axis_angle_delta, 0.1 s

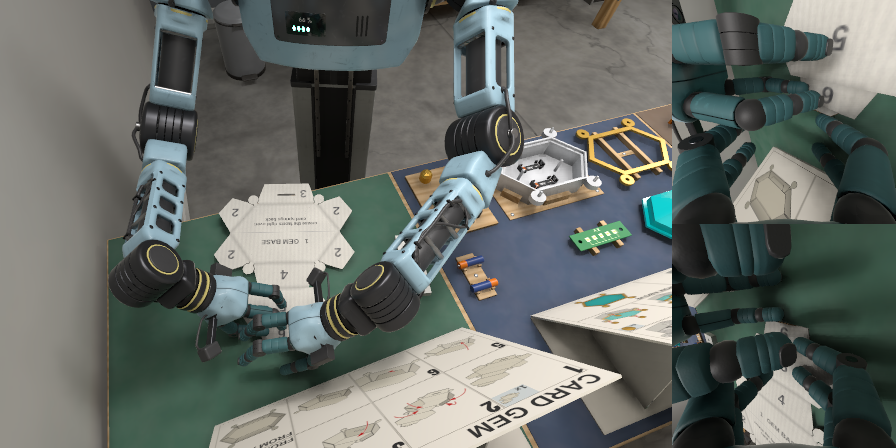R 539 -76 24, -7 61 -79, 9 -78 -62, 21, tips 19 -20 131, 19 17 130, -19 17 131, -19 -20 131. L 602 -69 44, 16 -74 -65, -7 65 -76, 65, tips 18 41 131, 19 -40 131, -19 -40 131, -19 40 131. Base. Camera 778 33 654, -57 -1 -82, -4 100 2

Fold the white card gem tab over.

right position: 0.2 0.1 -0.3; rotation: -0.16 0.99 0.01 3.2; gripper: 2.7; thumb: 0.0 0.1 0.0; index: 0.0 0.6 0.2; middle: 0.0 1.3 0.3; ring: 0.0 0.0 0.0
left position: 0.0 0.0 0.0; rotation: 0.18 0.95 0.24 0.2; thumb: 0.0 0.0 0.0; index: 0.0 0.0 0.0; middle: 0.0 -0.1 0.1; ring: 0.0 0.0 0.0
base: 0.0 0.0 0.0
